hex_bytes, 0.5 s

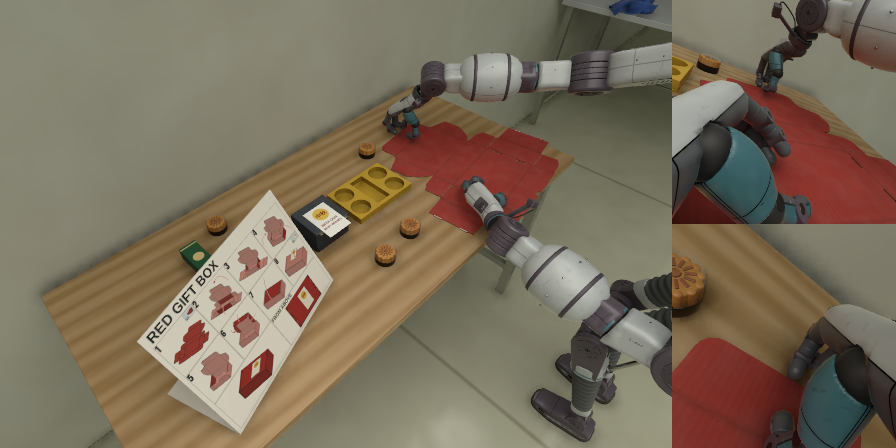R 207 914 1302, 12 99 -10, -75 16 64, 23, tips 24 28 133, 25 90 135, 8 54 93. L 434 896 980, 47 47 74, 75 23 -62, 49, tips 28 -24 153, 30 -93 154, 7 -93 154. Base. Camera 1697, -3 72 69, 100 4 0

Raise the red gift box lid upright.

7FF7937C9800800800E738008008007FC7EB80E8008008007FC8027FA8008037EC8F77B77FD7F58008008007E6800803800800800
